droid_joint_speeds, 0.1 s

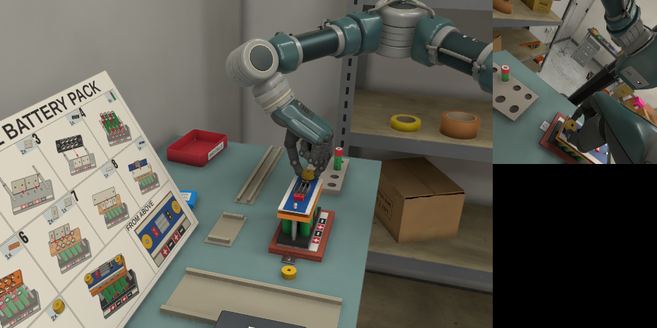R joints 102 37 -104 90 126 -110 -131, 454 -148 104, 0 0 -100, -100 -10 0, 8, tips 16 31 124, 16 62 125, 6 45 62, -10 43 56, -22 41 51. Torso joints 627. Base. Camera 289 666 517, 30 -85 -44, -94 -33 0

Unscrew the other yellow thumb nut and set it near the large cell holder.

[0.50, -0.34, -0.59, 0.46, -0.57, 0.02, -1.73, 1.00, 0.000, 0.000, 0.000, 0.000, 0.000, 0.000, 0.000, 0.000, 0.000, 0.000, 0.000, 0.000, 0.000, 0.000, 0.000, 0.003, 0.000, 0.000, 0.00]
